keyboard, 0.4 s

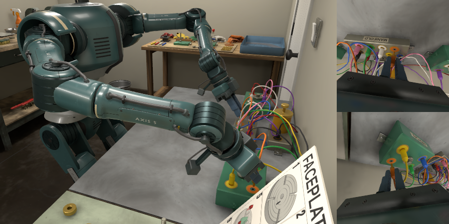R 189 386 468, 57 78 25, -40 0 92, 12. L 254 410 843, 52 79 -33, 54 0 84, 12. Base. Camera 484, 0 44 90, 100 0 0

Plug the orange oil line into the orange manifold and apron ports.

R> a1 f20 s1 j1 x12 L> a1 f19 i1 j1 x12
